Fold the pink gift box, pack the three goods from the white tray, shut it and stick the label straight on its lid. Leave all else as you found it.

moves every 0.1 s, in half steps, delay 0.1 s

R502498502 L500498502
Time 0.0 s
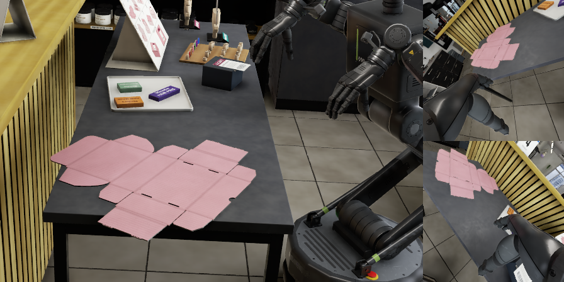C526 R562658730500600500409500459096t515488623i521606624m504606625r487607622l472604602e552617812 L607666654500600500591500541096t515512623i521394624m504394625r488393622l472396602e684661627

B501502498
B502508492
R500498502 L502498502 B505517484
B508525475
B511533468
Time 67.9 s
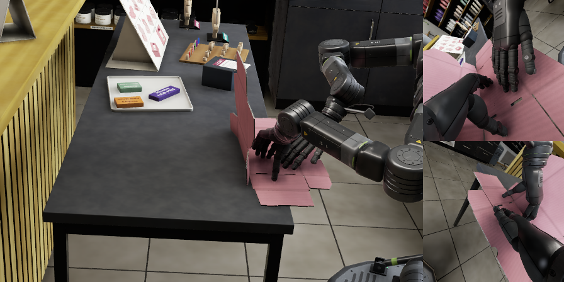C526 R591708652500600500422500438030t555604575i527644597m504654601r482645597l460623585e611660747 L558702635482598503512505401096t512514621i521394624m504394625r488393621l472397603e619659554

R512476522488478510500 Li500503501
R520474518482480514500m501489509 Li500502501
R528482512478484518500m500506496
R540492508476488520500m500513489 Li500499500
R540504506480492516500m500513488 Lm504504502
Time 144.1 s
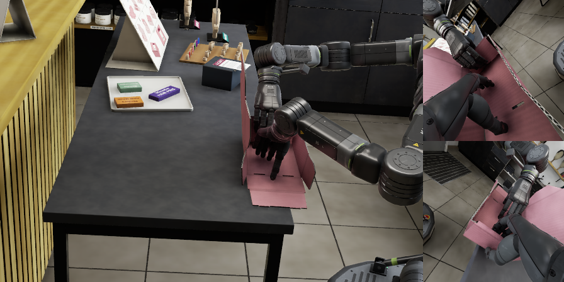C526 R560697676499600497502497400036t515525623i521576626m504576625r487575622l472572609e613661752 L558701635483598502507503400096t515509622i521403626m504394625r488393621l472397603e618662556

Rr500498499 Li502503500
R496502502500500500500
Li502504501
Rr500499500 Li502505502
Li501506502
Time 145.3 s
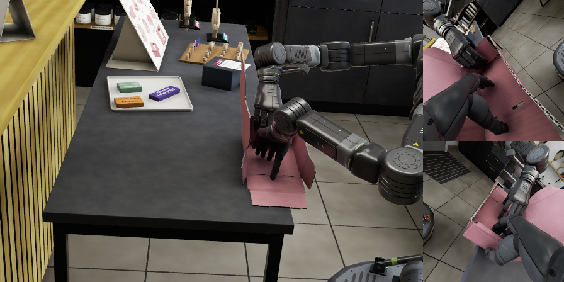C526 R560697676499600497502497400034t515525623i521575626m504575625r487574621l472572609e613661752 L558701635483599502507503400096t515509622i521403627m504394625r488393621l472397603e618662555

R498516522506502498500 Li501502500
hold
Rr500499500
Li501504501
R496502502500500500500
Li501505501
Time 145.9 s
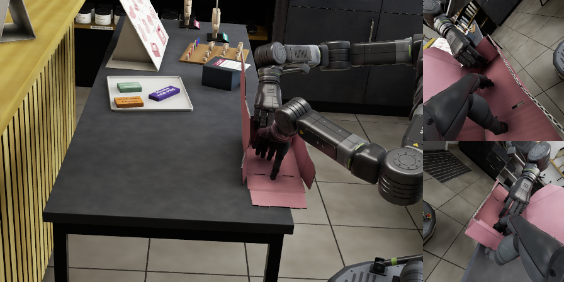C526 R560697678499600498501498400037t515525623i521577626m504578625r487576622l472572609e613661753 L558701634483599501507502400096t515509623i521402626m504394625r488393621l472397603e618662556

hold
Li501505501
Rr500499500
Li501505501
Ri500495499
Rr500499500 Li501506501
R498506510
R498510514504500498500
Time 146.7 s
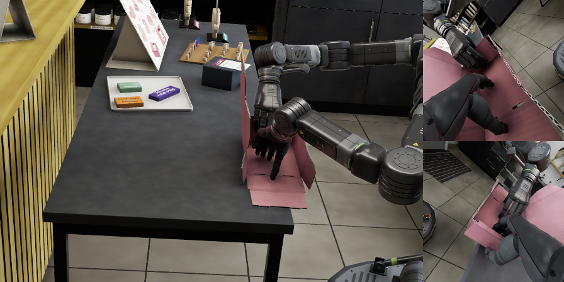C526 R560697677499600498502498400035t515525623i521576625m504576625r487575622l472572609e613661753 L558701635483599502506503400096t515510622i521403626m504394625r488393621l472397603e618662556

R498512518504500496500
hold
R498512514502500498500
hold
hold
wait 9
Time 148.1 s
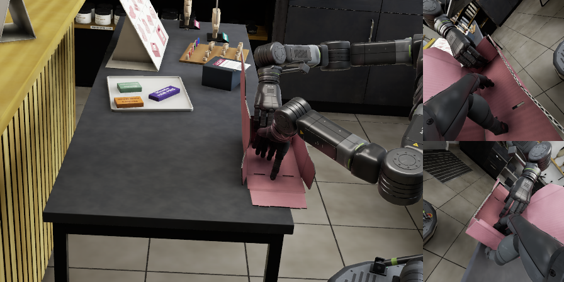C526 R561697678500600499502499400037t515525623i521577625m504577625r487576622l472572609e613661753 L558701635483599502506503400096t515510622i521402626m504394625r488393621l472397603e618662556

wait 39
R498508512
R498506512
R498504510
R498502510
hold
hold
hold
hold
hold
hold
hold
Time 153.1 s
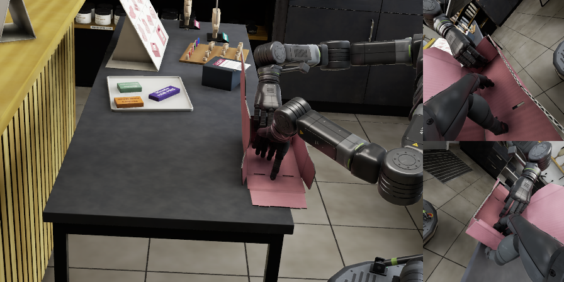C526 R561697678500600500502500400037t515525623i521577625m504578626r487576622l472572609e613660753 L558701635483599502506503400096t515510622i521403626m504394625r488393621l472397603e618662556

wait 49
R498504506
R498506502
R498506500
R498506498
R498506500
R498508502r500499500
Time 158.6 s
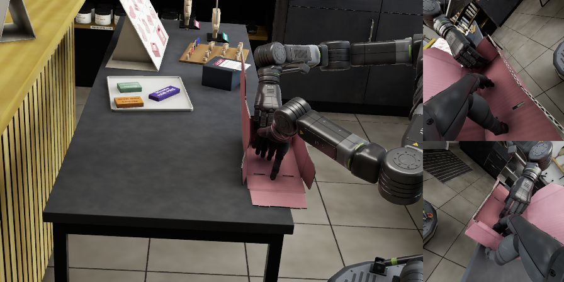C526 R561697677500600500502500400034t515525623i521574625m504575625r487574622l472572609e613660752 L558701635483599502506503400096t515510622i521403626m504394625r488393621l472397603e618662556

Rr500499500
hold
R498504508r500499500
R498504510
R498504510r500499500
R498504510
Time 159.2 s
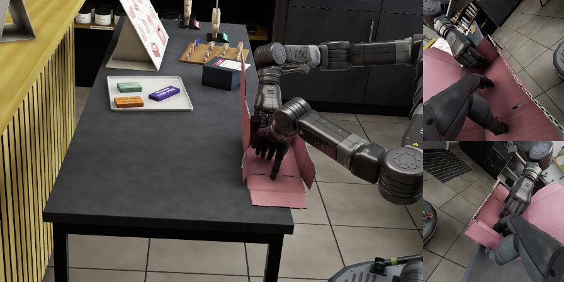C526 R561697677500600500502500400034t515525623i521574625m504575625r487574622l472572609e613661752 L558701635483599502506503400096t515510622i521403626m504394625r488393621l472397603e618662556

R498504512
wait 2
R498504510
hold
Rt500501500
Rt500502500i500494499
Rt500503500m500497500
Rt500504499i500493499m500496499
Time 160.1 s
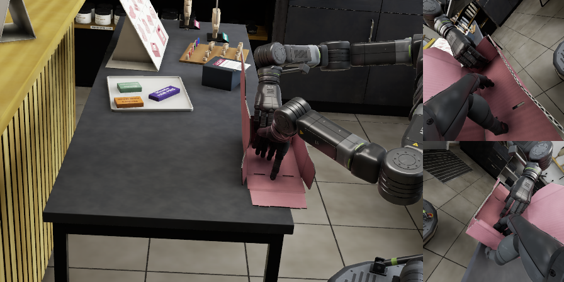C526 R561697678500600500502500400034t515526623i521575625m504576625r487575622l472572609e613661753 L558701635483599502506503400096t515510622i521403626m504394625r488393621l472397603e618662556

Rt500504499r501497499
Rt500504499i500492499
Rt500506499i500490499m500494499l500498500
Rt501506499i500489499m500493499
Rt501506499i500489498l500498500
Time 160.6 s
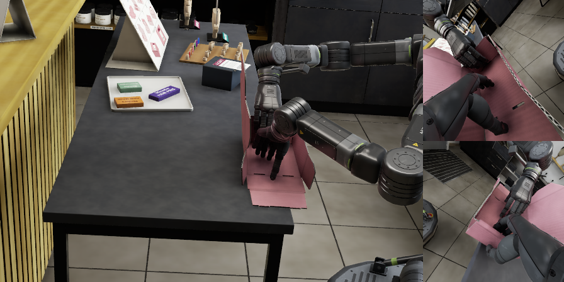C526 R561697678500600500502500400028t516532622i521574625m504575625r488574622l472571609e613661753 L558701635483599502506503400096t515510622i521403626m504394625r488393621l472397603e618662556

Rt501506499i500488498m501493499l500498500
Rt501507498i500487497r500498500
Rt501507497m501493498
Rt501508497i500486497m500492498r500497500
Rt501509497
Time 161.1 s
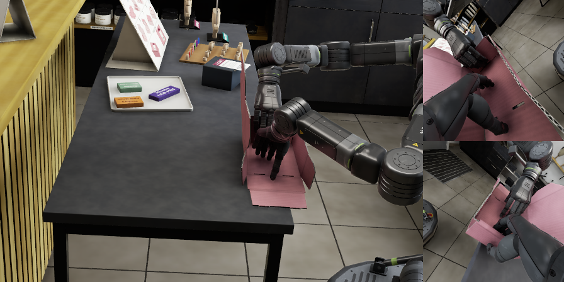C526 R561697678500600500502500400023t516535622i521573625m504573625r488573622l472569609e613661753 L558701635483599502506503400096t515510622i521403626m504394625r488393621l472397603e618662556

Rt501510497i500486497
Rt501511496i500485497m500492498r500497499
Rt501512496r500496499
Rt501514495i500483496m500490497l500498500
Rt501515495i499482496
Rt501516494
R498504508t501513495i500486497m501492498r500497500
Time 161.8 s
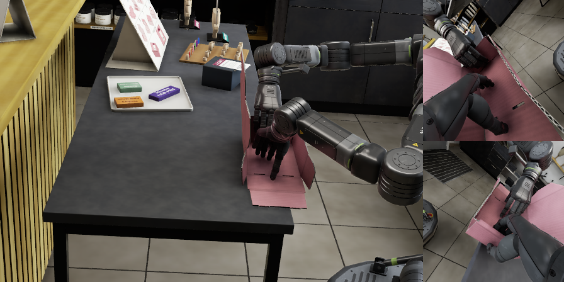C526 R561697678500600500502500400021t516536622i521572625m503572625r488571621l472567609e613661753 L558701635483599502506503400096t515510622i521403626m504394625r488393621l472397603e618662556

R496504504t501504498i501495499m500497499r500499500l501500500
R496506500t500499500i501501500m500501500r500501500l500501500
R498506496t500499500i500502500m500502500r500502500l500502500
R498506494t500499500i500502500m500502500r500503500l500503500
R498504492t500499500i500502500m500503500r500503500l500504500e498492496
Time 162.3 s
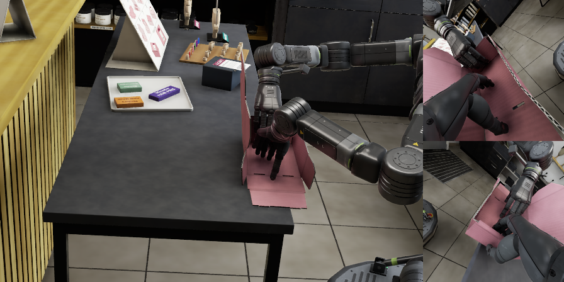C526 R561698677500600500502500400027t516532622i521574626m504574625r488573622l472568609e613661752 L558701635483599502506503400096t515510622i521403626m504394625r488393621l472397603e618662556

R498504490t500493501i500505500m500506500r500506500l500508500e496488496
Rt500489501i500506500m500506500r500504500l500509500
Rt500487501m500503500r500502500
Rt500489501i500503499
Rt500496501
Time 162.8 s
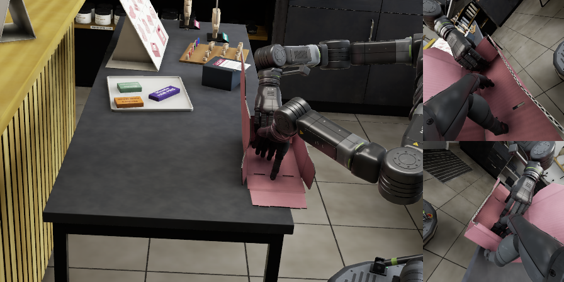C526 R561698676500600500502500400047t516519624i521581626m504580625r488578622l472578609e612659751 L558701635483599502506503400096t515510622i521403626m504394625r488393621l472397603e618662556

Ri500499500
Ri500497500m501499500
Ri500496501
Ri500499500l500499500
Rt499505500r500495500l500494500
Ri500501500e498490502
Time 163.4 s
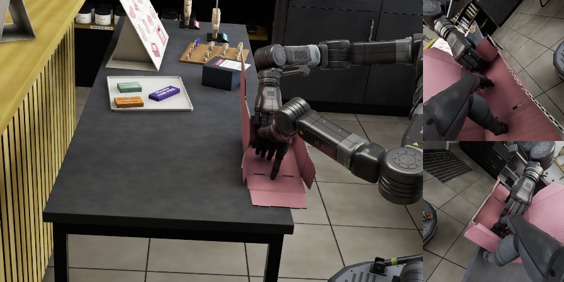C526 R561698675500600500502500400048t516517625i521579626m504580625r488578622l472579609e612659751 L558701635483599502506503400096t515510622i521403626m504394625r488393621l472397603e618662555

Rr500498500l500495500
Rt500504500r500501500l500495500
Rt500504500m500501500l500495500
R496500500t500504500l500495500
Rt500504500l500495500
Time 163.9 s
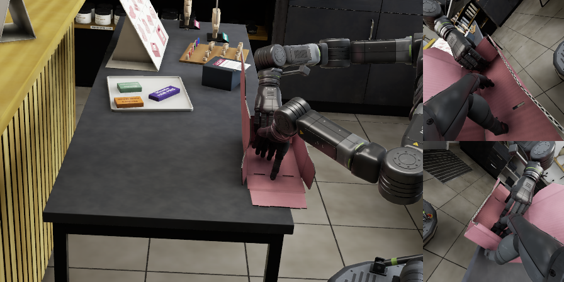C526 R561698676500600500502500400042t515523625i521580626m504580625r487577622l472570609e612658751 L558701635483599502506503400096t515510622i521403626m504394625r488393621l472397603e618662556

Rt500504500l500495500
Rt501509498i500495500m500497500r500498500l500509500
Rt502525492i499486498m500492499r500496499
Rt504538483i499478495m500488497r500494499
Rt505539481i499480495m500490497r500494499
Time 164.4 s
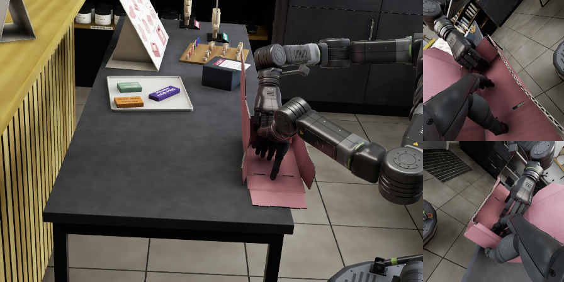C526 R561698676500600500502500400034t515528624i521576625m504577625r487575622l472574609e612658751 L558701635483599502506503400096t515510622i521403626m504394625r488393621l472397603e618662556

Rt504538481i500484496m500490498r500495499l500497500
R502496488i500486496r500496500l500497500e498490500
R502498488r500496500e498490500 Li501504501
R500498490t504534482m500496499l500497500
R500498492r500496499
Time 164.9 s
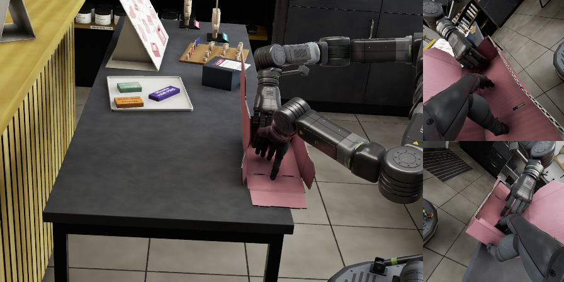C526 R560699678500600501501501400015t516536622i521566624m504567623r488567621l472574609e613657753 L558701635483599503506504400096t515511622i521404626m504394625r488393621l472397603e618661555

R500498494t504533483r500497500
R500498496r500498500l500498500
R500498496t503531483i499486496m500495498l500498500
R500498498t503530484r501500500l500498500
R500498500l500498500
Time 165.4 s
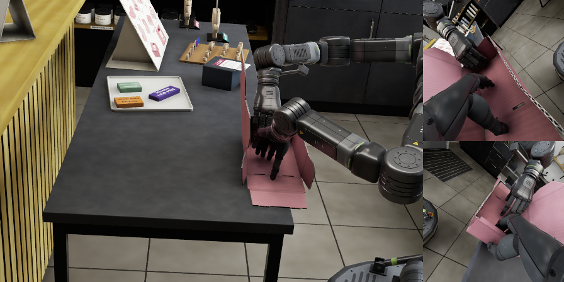C526 R560699678500600501502501400013t516539622i521566624m504567623r487567621l473571609e613657753 L558701635483599502506503400096t515511622i521404626m504394625r488393621l472397603e618661555

R500496502t503532483i500482494m500491497r501494498l500498500
R500494502t503531484i500481494m500490497l500498500
R500492502i500480493m500489496l500498500
Rl500498500
Rt503531484i499480493m501488496l500498500
R498490502
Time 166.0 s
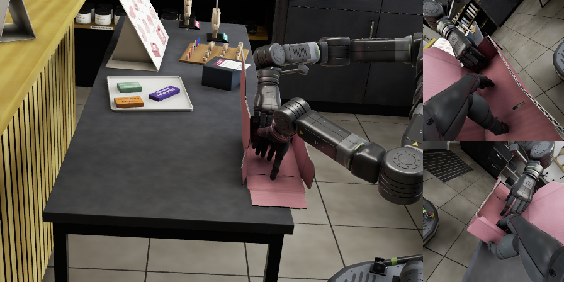C526 R560699679500600500502500400011t516541622i521567625m504567624r488567621l473567609e613657754 L558701635483599502506503400096t516510622i521403626m504394625r488393621l472397603e618662555

Rr500494498l500498500
hold
hold
Li500506501
Ri500479493m500487495
hold
hold
R500494502
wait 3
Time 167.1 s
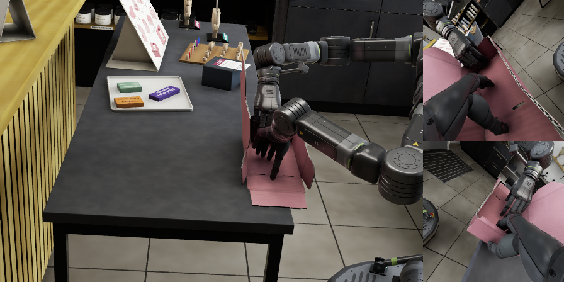C526 R560698679500600500502500400010t516541623i521566625m504567624r488567621l473565609e613657754 L558701635483599503506504400096t515510622i521403626m504394625r488393621l472397603e618661555

hold
Rt502530484i499480493m501487494 L502536498
hold
hold
Li500505501
hold
hold
hold
hold
Rt502529484m500486493r500494498
hold
Rt502530484i499479492m500485493l501497499
hold
hold
Rl500499500
hold
hold
hold
hold
hold
Rt502530485m500485492r501494498
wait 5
Li501505501
hold
hold
hold
Ri500480493m502484492l499498500
hold
hold
hold
Rl501500500
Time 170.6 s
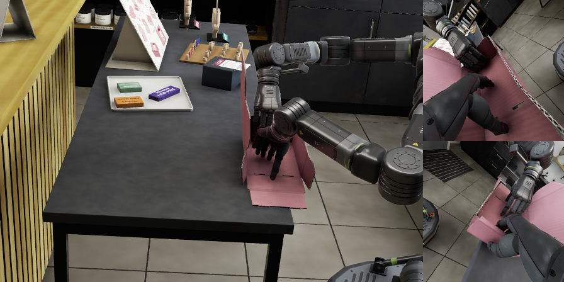C526 R561698679501600501502501400010t515541623i521565625m505565623r488566621l472564609e613657754 L558701635483599503506504400096t515510622i521403626m504394625r488393621l472397603e618661555

hold
hold
Rl499498500
hold
hold
Rt502531484l501500500
hold
hold
hold
Rl500498499
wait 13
Li500505501
hold
hold
hold
hold
hold
hold
R498500502
R498510502
R498518504t503531484i499481493r500494498
R500526504
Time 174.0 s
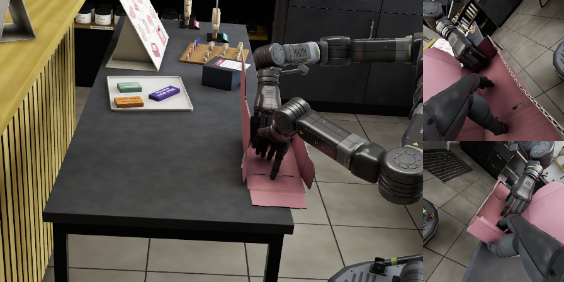C526 R560699679500600500502500400009t515541623i521565625m505565623r488565620l473564609e613657754 L558701635483599502506503400096t515510622i520403626m504394625r488393621l472397603e618661556

R500530504
hold
R498526504t506536479i500481493m499492499r500498500 Li502505501
R498524504 L498536498
hold
hold
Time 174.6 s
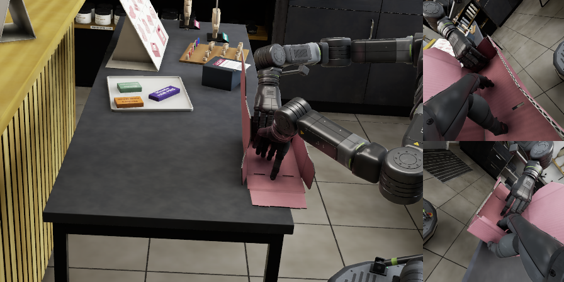C526 R560699679499600499502499400008t516541623i521565625m504565624r487565621l473564609e613658754 L558701635483598502506503400096t515510622i520404626m504394625r488393621l472397603e618662556

hold
hold
Li502505501
hold
hold
R498528502
hold
hold
R500530502
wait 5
Li502505501
hold
R498532500
R498536500
R500538502
R500540502
hold
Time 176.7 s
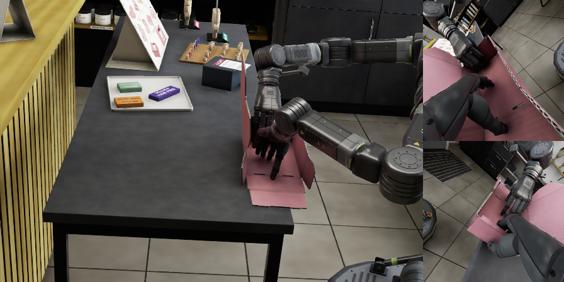C526 R560699679499600499502499400008t516542623i521565625m504565624r487565621l473564609e613659754 L558701635483598502506503400096t515510622i521404626m504394625r488393621l472397603e618662556

hold
R500542500
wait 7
Li502504501
hold
hold
hold
hold
hold
Li502503501
hold
hold
Li503502500
Li503501500
hold
Li502500500
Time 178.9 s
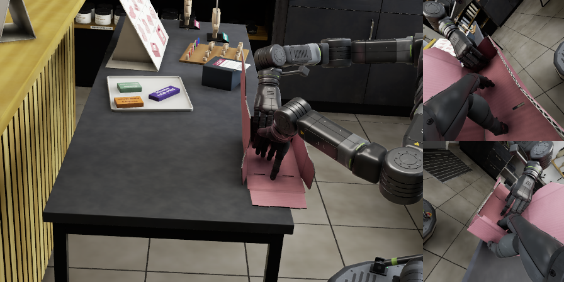C526 R560699679499600498502498400008t516542623i521564625m504565624r487565621l473564609e613659754 L558701635483598502507503400096t515510622i521403626m504394625r488393621l472397603e618662556

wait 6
Li502501500
hold
hold
hold
L500538498i502502501
Li502503501e506518502
Le508538508
Li502503501e510556514
Le510568520
Le510572524
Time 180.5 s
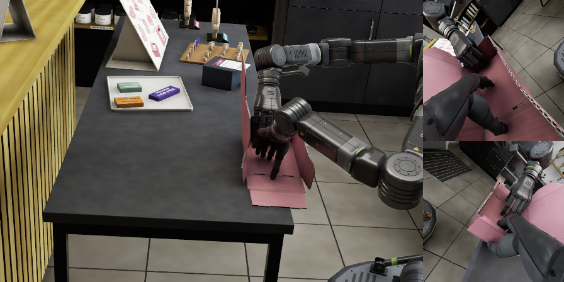C526 R560699679499600498502498400008t516542623i521564625m504565624r487565621l473564609e613659754 L558701635483598502507503400096t515510622i521403626m504394625r488393621l472397603e618667557

Le510564524
hold
Li502502500
hold
Li502501500
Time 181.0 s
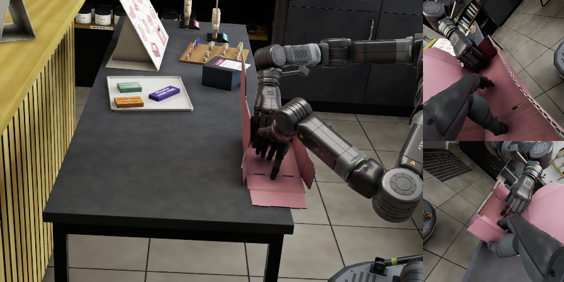C526 R560699679499600498502498400008t516542623i521564625m504565624r487565621l473564609e613659755 L558701635483598502507503400096t515510622i521403627m504394625r488393621l472397603e619677561

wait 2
Li503502501
hold
Li503503501
hold
Li503502500
L500528498t502487503i501504500m500504500r500505500l500503502
L500502498t501487502i501507499m500510500r500511500l500508504
L500476496500498496500i501503499m500512500r500513500l500510505
R500540502 L506462490504488494500t501491501i500503500m500511500r500511500l500504502
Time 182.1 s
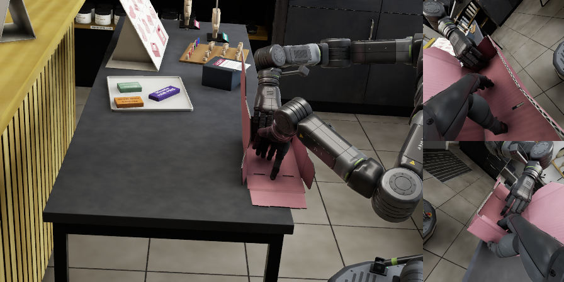C526 R560699679499600498502498400008t516542623i522564625m504565624r487565621l473564609e613659755 L558701635484599501507502400091t514507623i521404626m504398625r488398621l472401605e618677561

L512460480508478492500t500497500i500501500m500505500l500503501
L518468476510470488500t500498500m501500500
L518468472512468488500t500482500i500511500m500503500
L518468472512466488500t499500500i500501500m500502500
L520470470510466486500t500503500
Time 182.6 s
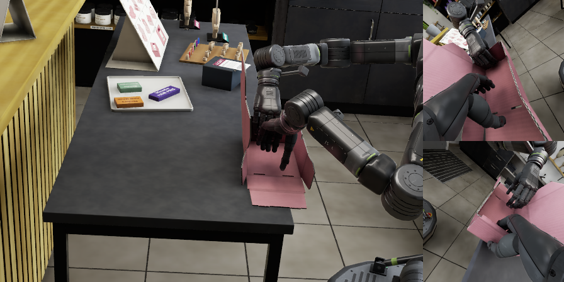C526 R560699679499600498502498400008t516542623i522564624m504565624r487565621l473564609e613659755 L562692630490599506526508404070t515494624i521411626m504407625r488409621l472408608e624672556

L520472470510466486500
L522474468510468486500
L522476466510466486500
L522480464510466486500
L524488462510466486500
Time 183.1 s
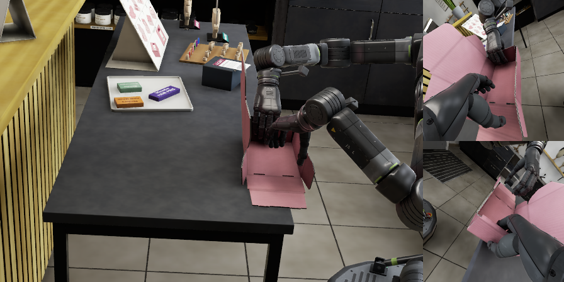C526 R560699679499600498502498400008t516542623i522564624m504565624r487565621l473564609e613659755 L568684622499599514555513417072t515496624i521410626m504410625r488409621l472408608e634679556

L524496460508466488500
L522508460508466488500
L520520462510466486500
L516532468510468486500
L512540474510468486500
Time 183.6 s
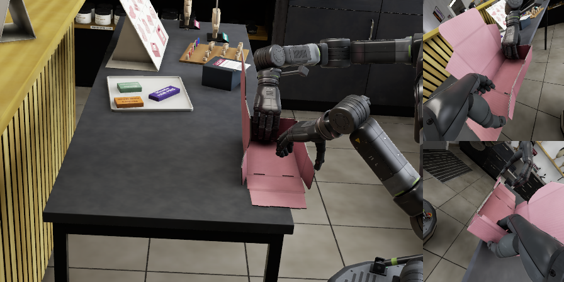C526 R560699679499600498502498400008t516542623i522564624m504565624r487565621l473564609e613659755 L575684612503597524579512440072t515496624i521410626m504410625r488409621l472408608e645689559

L508544480510466488500
L504548484510466488500
L502550488510466488500
L502546490508470488500
L500528496504484492500
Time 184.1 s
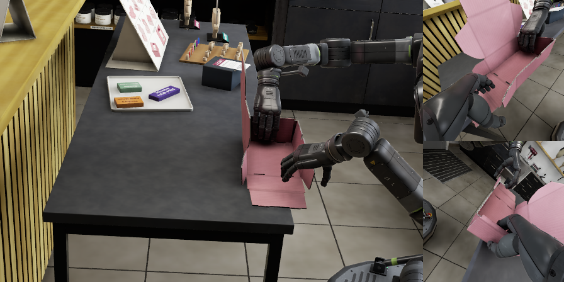C526 R560699679499600498502498400008t516542623i522564624m504565624r487565621l473564609e613659755 L578695607505594535594507467072t515496624i521410626m504410625r488409621l472408608e658698566

hold
hold
L496500500500500500500
L496500502
L490502522
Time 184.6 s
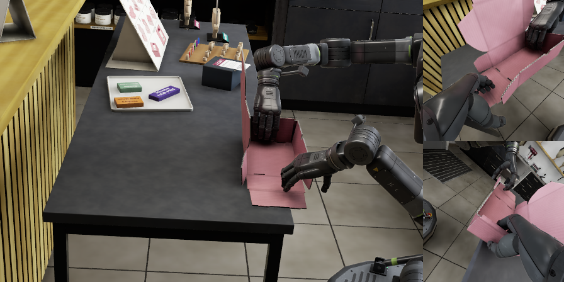C526 R560699679499600498502498400008t516542623i522564624m504565624r487565621l473564609e613659755 L578698606505593537596505474072t515496624i521410626m504410625r488409621l472408608e660699568

L482506552
L473506562500498500500
L462504552500492500500
L450504526500484500500
L438502507500476500500
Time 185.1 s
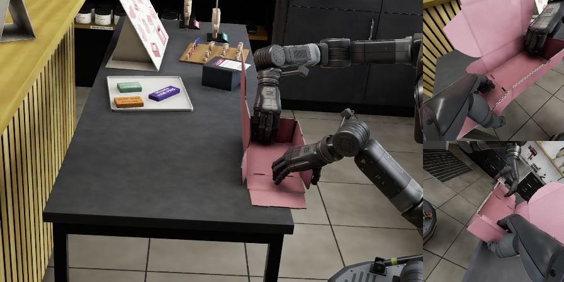C526 R560699679499600498502498400008t516542623i522564624m504565624r487565621l473564609e613659755 L572699617504593537597505477072t515497624i521410626m504410625r488409621l472408608e654699567

L436502505502470500500
L440502519500468500500
L458502542500476500500
L479500562500486500500t501497500
L492500542502494502500
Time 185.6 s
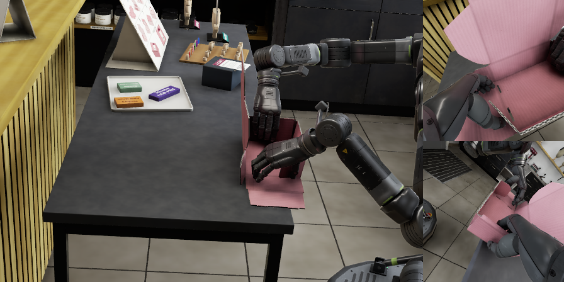C526 R560699679499600498502498400008t516542623i522564624m504565624r487565621l473564609e613659755 L559699622496593538600505500074t513498624i521410626m504410625r488409621l472408608e642698567

L496502502506498502500
L498504454510500500500t503498501
L497504420512500498500e548510500
L489502402510504500500t502500500
L481500400506508500500t500501500
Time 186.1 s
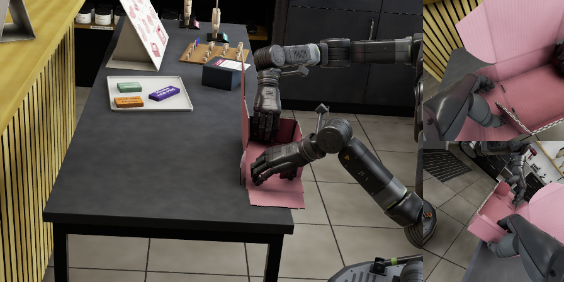C526 R560699679499600498502498400008t516542623i522564624m504565624r487565621l473564609e613659755 L559699615495590544600505501071t516495625i521410626m504410625r488409621l472408608e645700568

L465500418502512500500
L449500442500516500500t499501500
L436502473500518500500
L428502497498520500500
L440500523498522500500
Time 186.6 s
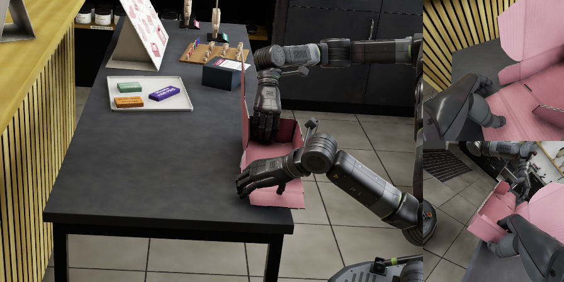C526 R560699679499600498502498400008t516542623i522564624m504565624r487565621l473564609e613659755 L548699599501589546599505488072t515497625i521410626m504410625r488409621l472408608e641695565

L464500544498522500500
L498500552500520500500
L528500544500518500500
L550502528
L564502517500502500500
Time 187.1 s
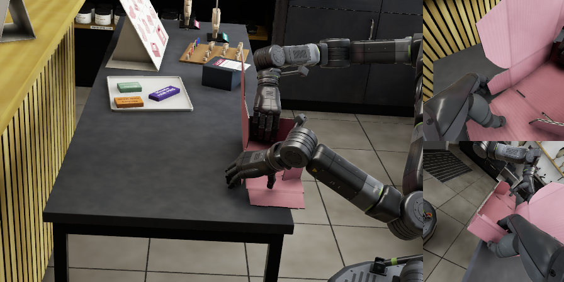C526 R560699679499600498502498400008t516542623i522564624m504565624r487565621l473564609e613659755 L546699609509589544595505470072t515497625i521410626m504410625r488409621l472408608e632691564

L566502519500490500500
L558502531500478500500
L542504542500470498500
L526502546500466498500i500503500
L510502534500474498500i500504500
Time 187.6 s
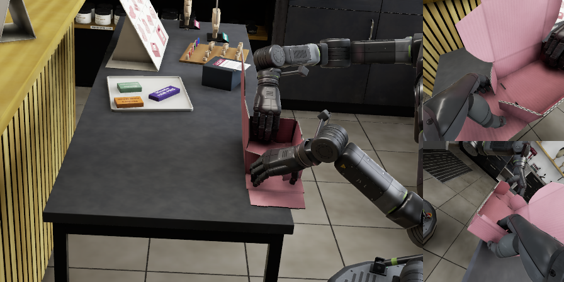C526 R560699679499600498502498400008t516542623i522564624m504565624r487565621l473564609e613659755 L560699616501589545599506486073t515497625i521408625m504410625r488409621l472408608e645697566

L502502518
hold
hold
L496502524492496498500t500504500i501498500m500496500r499496501l500497499
L496502546484490500500t500507500i501494501m500494500r499494501l500495498
